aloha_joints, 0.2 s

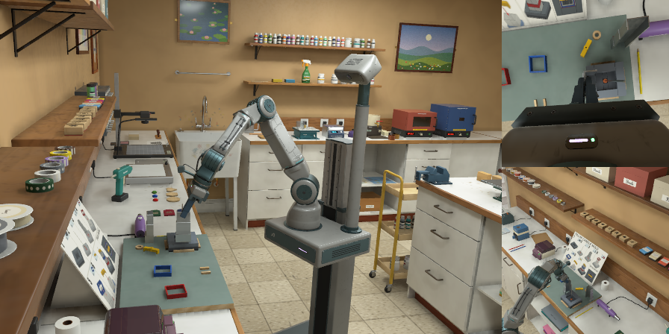R joints 46 28 58 111 -59 43 -111, 604 -48 168, 42 -19 -89, -40 -92 1, 3. Torso joints 514. Camera 1354 1406 737, -57 -79 -23, -82 57 4
[0.801, 0.490, 1.004, 1.929, -1.037, 0.743, -1.938, 0.02, 0.514]

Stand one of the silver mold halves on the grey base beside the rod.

[0.919, 0.467, 1.028, 1.983, -1.018, 0.669, -2.041, 0.00, 0.514]
